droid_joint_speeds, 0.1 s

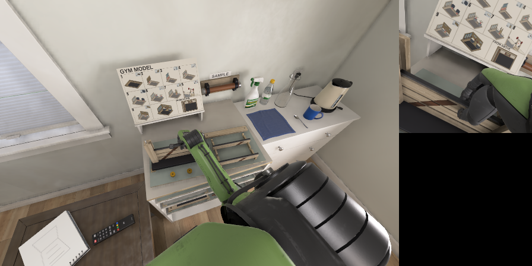R joints 5 6 104 -70 26, 528 -197 122, 9 15 -98, 94 -35 3, 9, tips 16 33 124, 24 57 126, 8 57 126, -10 43 56. Torso joints 883. Base. Head -33 52. Camera 113 -41 782, 52 -34 -79, -55 -84 0

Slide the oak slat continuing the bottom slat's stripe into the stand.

[0.00, 0.00, 0.00, 0.00, 0.00, 0.85, 0.000, -0.018, 0.001, 0.000, 0.016, 0.001, -0.002, 0.016, 0.002, 0.000, 0.000, 0.000, 0.000, 0.000, 0.000, 0.00, 0.00, 0.00]
